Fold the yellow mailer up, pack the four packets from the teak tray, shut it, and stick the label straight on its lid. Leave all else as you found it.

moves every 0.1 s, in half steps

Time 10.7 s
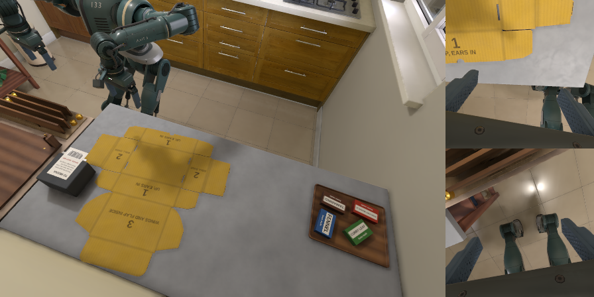C556 R329646448500600499412501547110e274602498 L422649404501600500412500548110e477594455

hold
R500496500 L500496500
R500484500e500484500 L500484500e500484500
R500468500e500468500 L500468500e500468500
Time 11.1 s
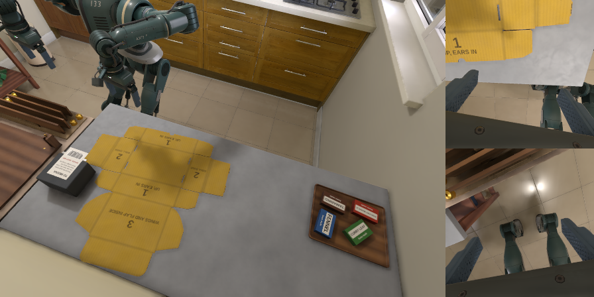C556 R329643448500600499412500547110e274601498 L422646404501600501412500548110e477593455

R500456500e500458500 L500456500e500458500
R500448500e502454501 L500448500e499454502
R500454500e502456501 L500452500e499456502
R500462500e500462500 L500462500e500462500
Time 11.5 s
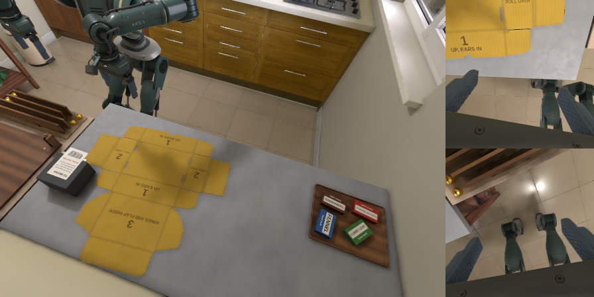C556 R329632448500600499412501547110e274591498 L422636405500600500412500548110e477583455

R500464500e500462500 L500464500e500462500
R500464500e500462500 L500464500e500462500
R500462500e500462500 L500462500e500462500
R500462500e500464500 L500464500e501464498
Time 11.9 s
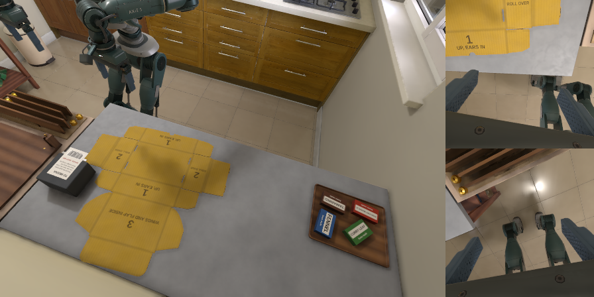C556 R329624448500600499412501547110e274583498 L422627404501600500412500548110e477575455

R500464500e500462500 L500464500e501462498
R500468500e498462499 L500468500e501462498
R500476500e498470499 L500476500e501468498
hold
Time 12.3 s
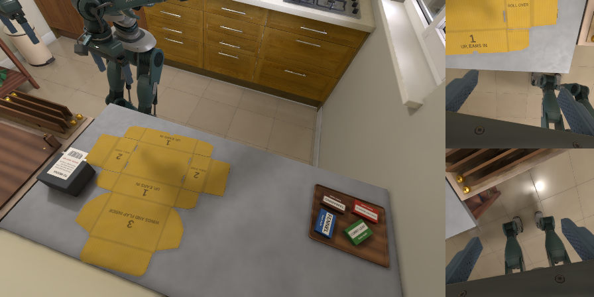C556 R329618448500600499412501547110e274575498 L422621404501600500412500548110e477567455

hold
hold
hold
hold
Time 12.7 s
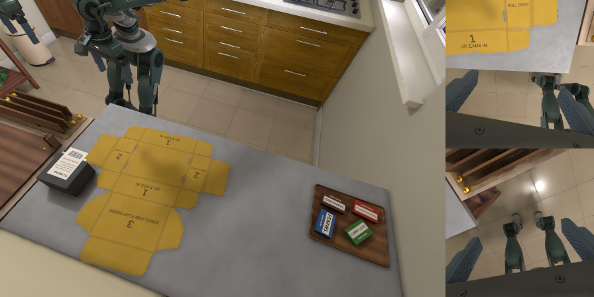C556 R329618448500600499412501547110e273575498 L422621405501600501412500548110e477567455

hold
B500501500
B500503500
B499506500
B499508500
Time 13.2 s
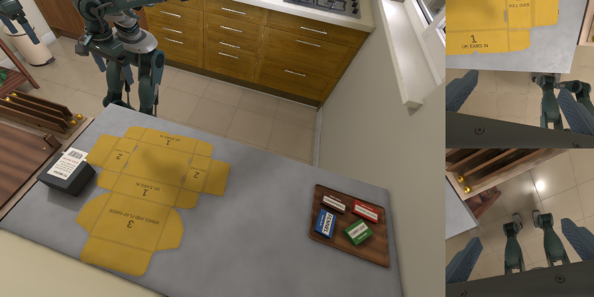C556 R330618447500600499412501547110e275575498 L423621404501600501412500548110e479566454

B499510499
B499512499
B498514499
B498516499
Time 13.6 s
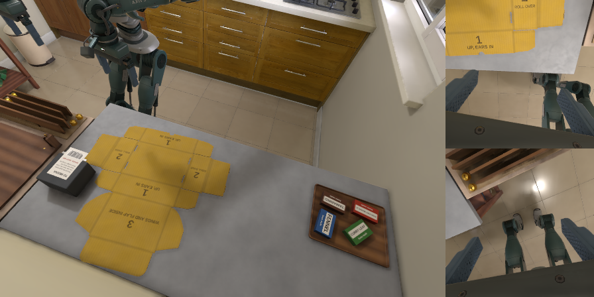C556 R334618446500600499412501548110e280575496 L427621402501600501412500548110e483566452

B498518499
B498519499
B497521499
B497524499
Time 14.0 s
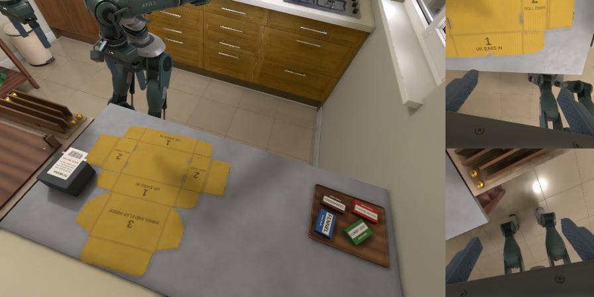C556 R342618442500600499412501548110e287575493 L435621399501600501412500548110e491566449

B497526499
B497527499
B497528499
B497529499
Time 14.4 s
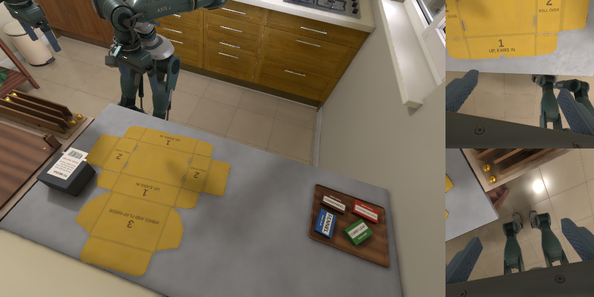C556 R353618438500600499412501548110e298575489 L446621394501600501412500548110e502566444

B496531498
B496533498
B496534498
B496535499
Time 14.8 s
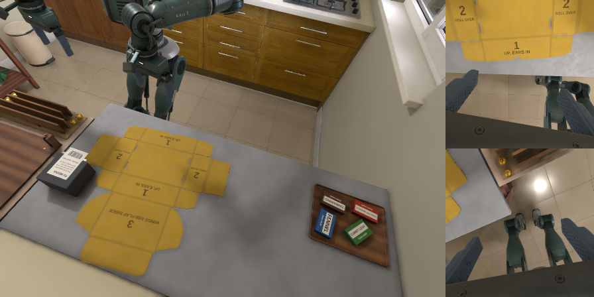C556 R365618433500600499413501549110e312575484 L457621389501600500413500549110e515566438

B496535498
B496537498
B495538498
B495538498
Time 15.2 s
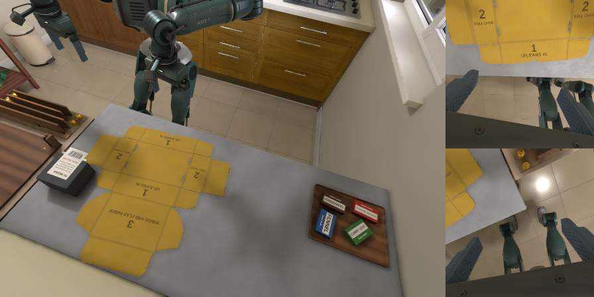C556 R379618427500600499413501549110e327575478 L471621382501600500413500549110e529566431

B496538498
B496539498
B495539498
B495539498
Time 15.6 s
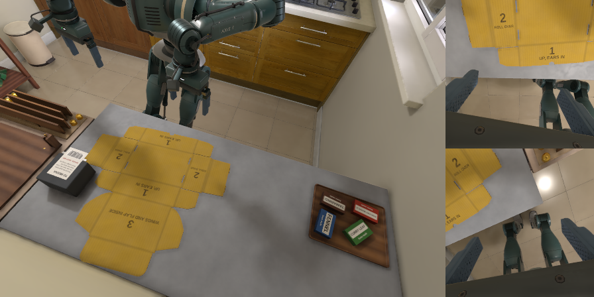C556 R397618420500600499413501550110e342575472 L488621374501600501413500550110e545566423

B495540499
B496540499
B496539498
B495539498
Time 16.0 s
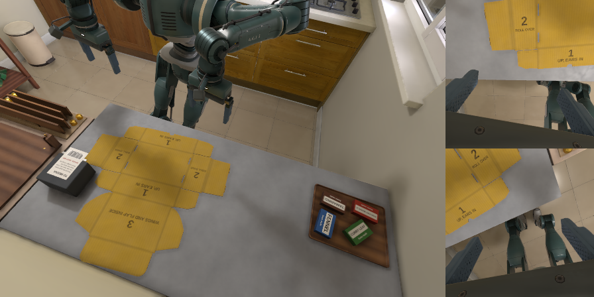C556 R413618413500600499413500550110e359575465 L504621367501600501414500550110e561566416

B495538498
B496538498
B496537498
B496537498
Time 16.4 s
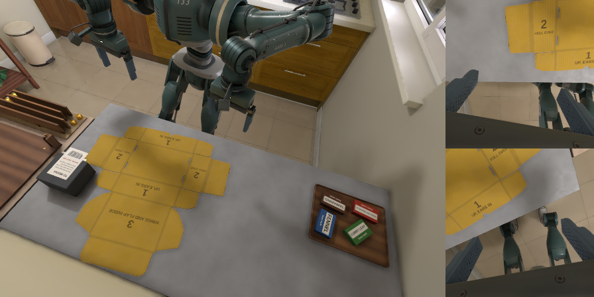C556 R428618406500600499414500551110e374575459 L519621360501600501414500551110e576566408

B496536498
B496535498
B496533499
B496533499
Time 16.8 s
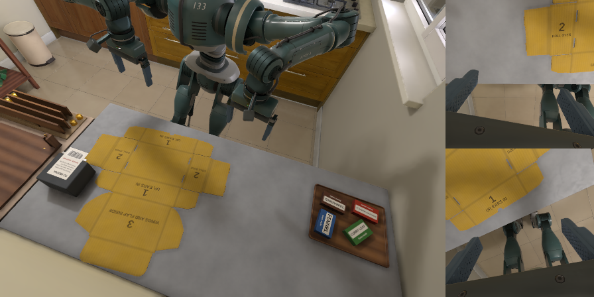C556 R442618400500600499414500551110e388575453 L533621353501600501414500551110e590566401

B496531498
B496530498
B497528499
B497527499
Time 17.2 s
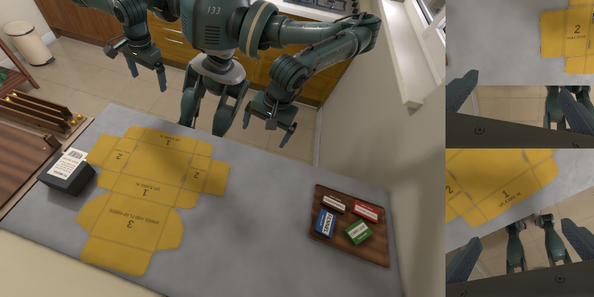C556 R452618396500600499414501551110e400575448 L543621348501600501414500552110e602566395

B497526499
B497524499
B497522499
B498520499
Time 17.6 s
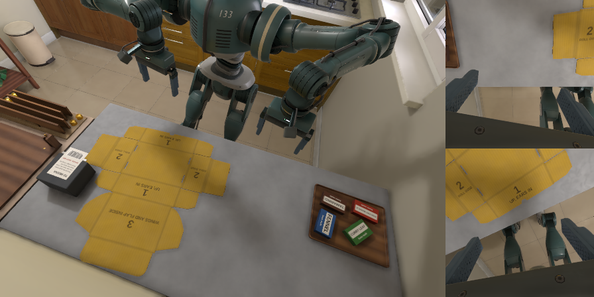C556 R462618391500600499414500552110e410575444 L553621343500600501415500552110e612566390

B498518499
B498516499
B498514499
B499512499
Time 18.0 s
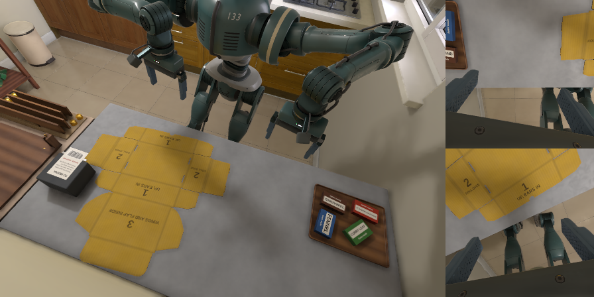C556 R470618388500600499415500552110e417575441 L560621340501600501415500552110e618566387

B499510499
B499508500
B499506500
B500504500
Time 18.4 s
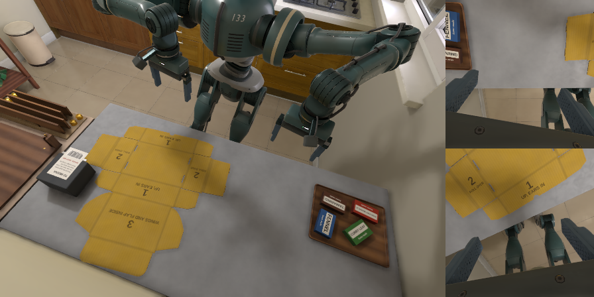C556 R473618386500600499415500552110e420575440 L563621338501600501415500552110e621566385

hold
hold
hold
hold
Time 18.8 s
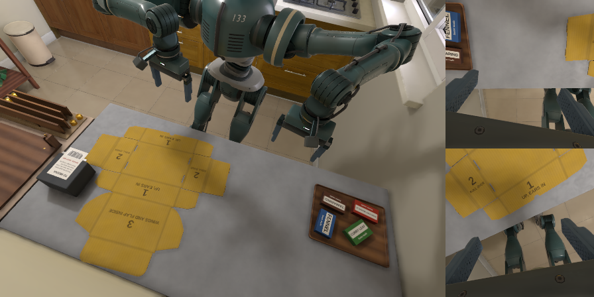C556 R473618386500600499415501552110e420575439 L563621338501600500415500552110e622566385

hold
hold
R502500501
R508502501500502496500
R519502502501506487500
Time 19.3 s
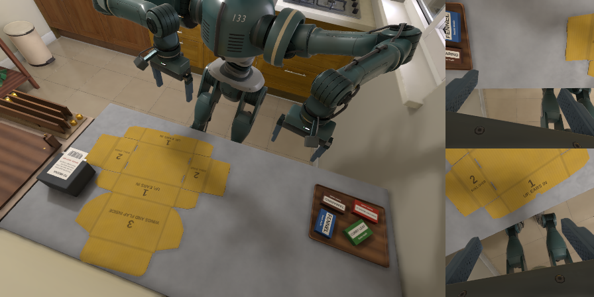C556 R475618386503600499415503553110e420575439 L564621338501600500415500552110e622566385

R528502501502510481500e497502503
R537502500503514477500e497500503
R545500502504518471500e495506502
R556496502506522466500e491510505
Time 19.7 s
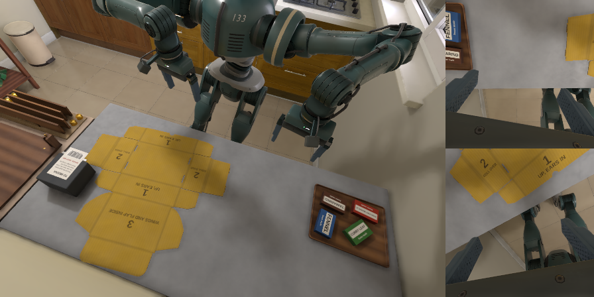C556 R482618386519598500422515561110e419576440 L564621338501600500415500552110e622566385

R563490501508528460500e491512505
R570482499513532453500e491512505
R572472498517536449500e489516506
R572460494521542446500e489516506
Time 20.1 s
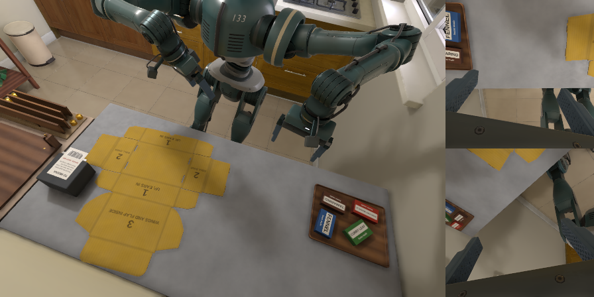C556 R497614386551586501448531580110e418579440 L564621338501600501415500552110e622566385

R570448488527546442500e488516508
R564436482534548436500e488518508
R554424471542552433500e488518508
R539416460549556432500e488520508
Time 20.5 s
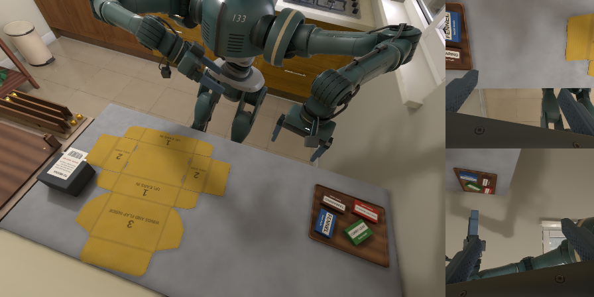C556 R511600382584553493495520598110e415582442 L564621338501600501415500552110e622567385

R520414448554556429500e487520510
R499414436560556425500e487522510
R477420425565558423500e486520512
R453432415570558421500e486518513
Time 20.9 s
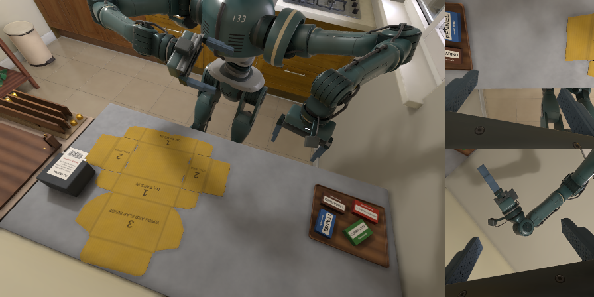C556 R510579366593506463536457583110e412586444 L564621338501600500415500552110e622566385

R432450408575558421500
R412472406577558420500
R397498411577556422500
R385522418575556421500
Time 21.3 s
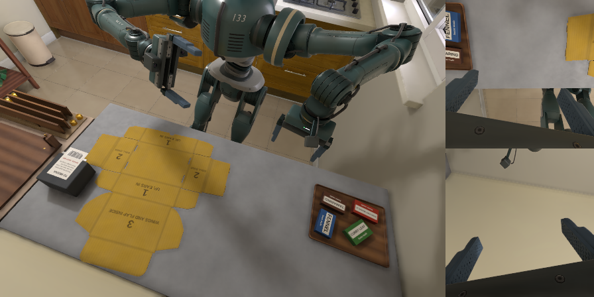C556 R490575346565490425515405525110e410588447 L564621338501600500415500552110e622566385

R376544430575560421500
R374566449574560423500
R373586468571562426500
R375602488566564430500
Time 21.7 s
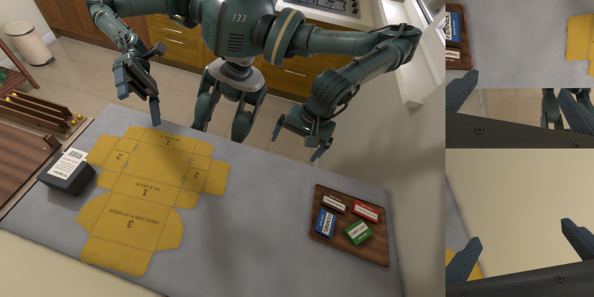C556 R462592336523514404457413477110e407590451 L564621338501600500415500552110e622566385

R379612509564564436500e488504519
R383616531563564444500
R385618551562566450500
R392620569559562458500
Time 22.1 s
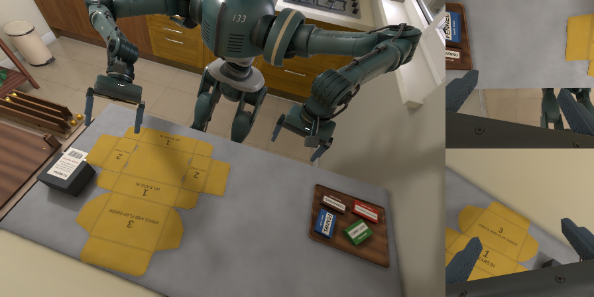C556 R436618344492555417415453477110e404591455 L564621338500600500415500552110e622567385

R401616586559558464500
R413606598557554468500
R425594605556548471500
R436582605552540474500
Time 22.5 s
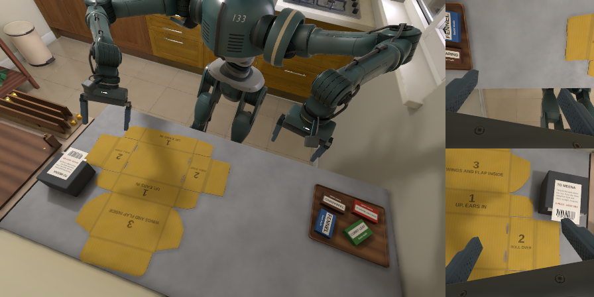C556 R418640366483587453402481500110e401595462 L564621338500600500415500552110e622567385

R449570604549534477500
R461556597544528479500
R472544586538520481500
R479532576533516484500
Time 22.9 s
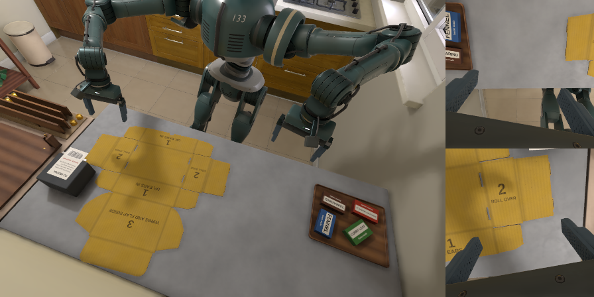C556 R410651385491598482401493514110e398598468 L564621338501600500415500552110e622567385

R487522562526514485500
R492516549520510489500e496514514
R495510533514506493500
R497506518509504495500
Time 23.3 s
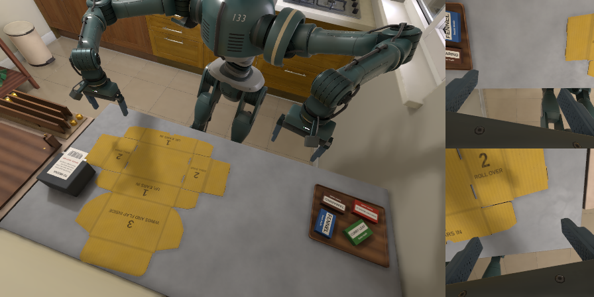C556 R408655396499600498402499522110e397600471 L564621338501600500415500552110e622566385

hold
hold
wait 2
L504502500500498500500
L513508501500492500500
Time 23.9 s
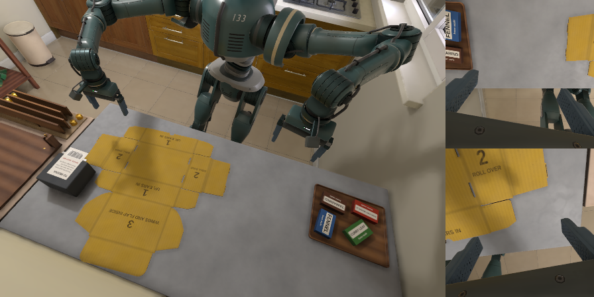C556 R408655397500600500403500522110e397600471 L564622338501600500414500551110e622567385

L521516502502488501500
L527522503504484502500e519522510
L531528504503480503500e522526514
L529536508505476504500e524534515
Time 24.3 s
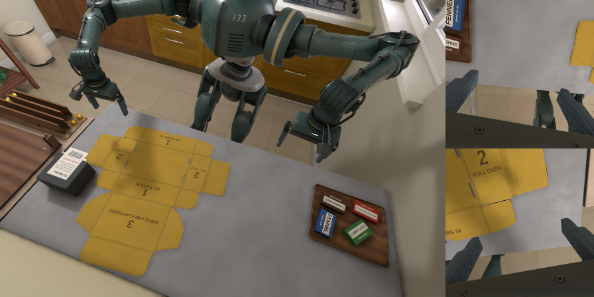C556 R408655397500600500403500522110e397600471 L570626338499600502409498541110e626572387

L528544512507474503500e525544513
L522554514507474503500e522554509
L512560518509474504500e520562509
L499566523511474505500e514568504
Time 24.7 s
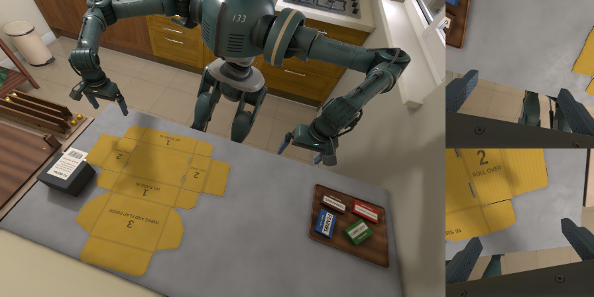C556 R408655397500600500403500522110e397600471 L574640342494599509402492519110e631584390

Re502500501 L484570528511478505500e507572499
Re498500499 L465570531513482505500e497576492
L449568533513486505500
L429566535511490505500e473580476
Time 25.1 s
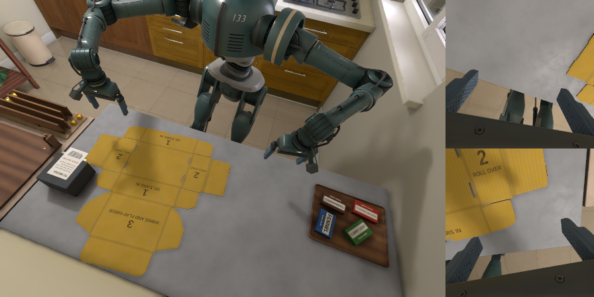C556 R408655397500600500403500522110e397600471 L565655349488598517401487505110e631601388

L418558539510494502500e461572468
L408544537506498501500e454564465
L403536539504502500500e447556462
L402528541501504498500e438540456
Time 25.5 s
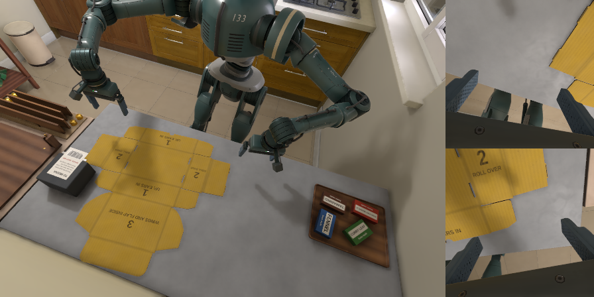C556 R408655397500600500403500522110e397600471 L545665358489597521401488504110e620616380

L405518540497508497500e434526455
L409510540494510498500e431520458
L418504539491510496500e429514461
L428500537489510495500e431500462
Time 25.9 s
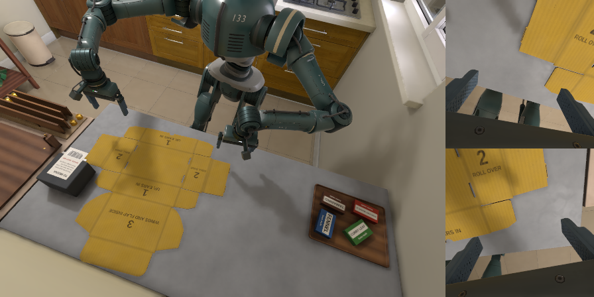C556 R408655397500600500403500522110e397600471 L525667367493598516401491511110e604621370

L439498531487510495500e436492466
L448496526487510495500e441488471
L458496523486508496500e445486477
L466496518486508496500e456486481
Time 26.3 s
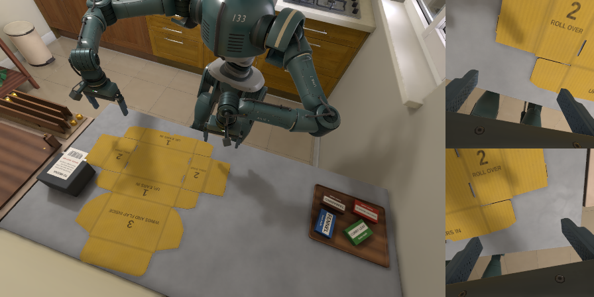C556 R408655397500600500403500522110e397600471 L514666372498600506402497519110e591618364

L475496513488506497500e462488486
L483496510492504499500e474484489
L489498506496502498500
L495498502498502499500
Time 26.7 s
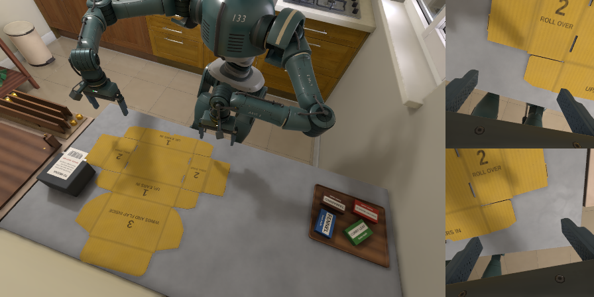C556 R408655397500600500403500522110e397600471 L511665374500600500402500522110e585615361

hold
hold
R500514500500500500460 L500508500500500500460
R500528500500500500460 L500516500500500500460
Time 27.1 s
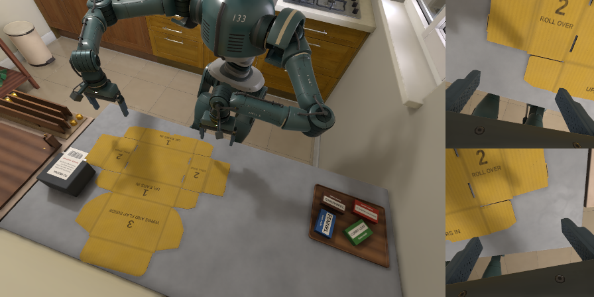C556 R408658397500600500403500522106e397601471 L511666374500600500403500522100e585616361

R500536500500500500460 L500518500500500500460
R500534500500500500460 L500518500500500500460
R499534502500500500460 L500518500500500500460
R499534502500498500460 L500518500500500500460
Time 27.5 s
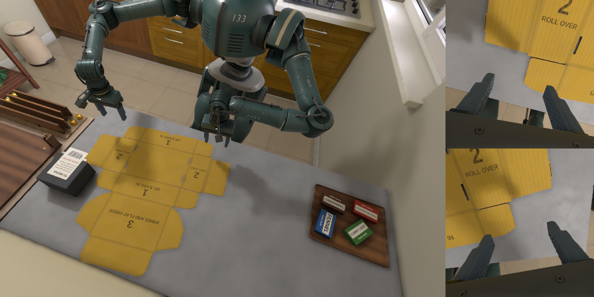C556 R408665397500600500403500522070e398604471 L511670374500600500403500522064e585617362

R500534500500498500460 L500518500500500500460
R500532500500500500460 L500518500500500500460
R500532500500500500460 L498516499500498500460
R500530500499500502460 L498516499500498500460
